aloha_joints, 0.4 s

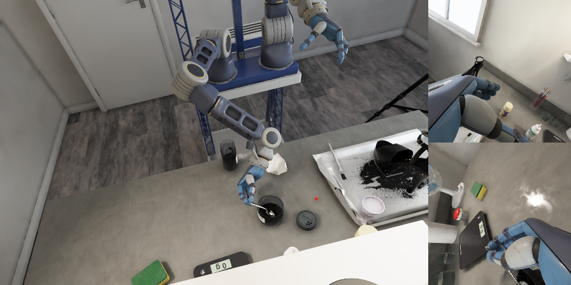R joints 29 76 54 96 35 -82 72, 865 -186 107, 99 -15 1, -11 -74 -66, 0, tips 12 34 104, 19 44 104, 5 45 105, -8 36 47. L joints -7 -8 -3 128 20 -8 63, 683 82 448, 70 -61 -38, -61 -78 13, 81, tips 13 10 103, 18 -89 104, 3 -89 105, -11 -90 102. Torso joints 658. Camera 1288 -267 853, -68 2 -73, 19 97 -15
[-0.122, -0.143, -0.051, 2.235, 0.348, -0.141, 1.107, 1.00, 0.013, 0.010, 0.103, 0.018, -0.089, 0.104, 0.003, -0.089, 0.105, -0.011, -0.090, 0.102, 0.499, 1.334, 0.947, 1.682, 0.615, -1.433, 1.252, 0.00, 0.012, 0.034, 0.104, 0.019, 0.044, 0.104, 0.005, 0.045, 0.105, -0.008, 0.036, 0.047, 0.658]

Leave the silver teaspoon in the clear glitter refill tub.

[-0.122, -0.143, -0.052, 2.235, 0.347, -0.142, 1.107, 1.00, 0.013, 0.010, 0.103, 0.018, -0.089, 0.104, 0.003, -0.089, 0.105, -0.011, -0.090, 0.102, 0.505, 1.355, 0.946, 1.678, 0.595, -1.418, 1.282, 0.00, 0.015, 0.044, 0.101, 0.018, 0.039, 0.102, 0.005, 0.041, 0.103, -0.008, 0.036, 0.047, 0.658]
